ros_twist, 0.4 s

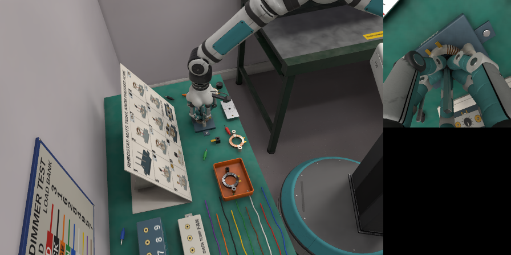R 703 0 39, 3 1 -100, 93 37 3, 13, tips 0 -15 146, 14 -5 146, 9 11 146, -8 11 147, -13 -4 146. Camera 555 717 884, 16 -60 -78, -98 -17 -7

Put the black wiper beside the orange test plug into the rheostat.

twist: {linear: {x: 0.000, y: 0.000, z: -0.007}, angular: {x: 0.00, y: 0.00, z: 0.00}}
gripper: {position: 0.014}
thumb: {thumb_x: 0.000, thumb_y: -0.025, thumb_z: 0.012}
index: {index_x: 0.033, index_y: -0.011, index_z: 0.018}
middle: {middle_x: 0.020, middle_y: 0.026, middle_z: 0.018}
ring: {ring_x: -0.022, ring_y: 0.029, ring_z: 0.019}
little: {little_x: -0.031, little_y: -0.011, little_z: 0.018}
